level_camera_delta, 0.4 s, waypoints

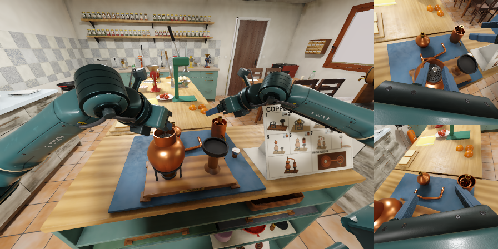R 125 207 455, -44 58 68, 84 0 55, 92. L -73 199 330, 25 68 69, 93 2 -35, 33. Base. Head -17 31. Camera 460, 0 51 86, 100 0 0

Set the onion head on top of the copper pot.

R388560578499480500462 L446410447524533483500 B500500500
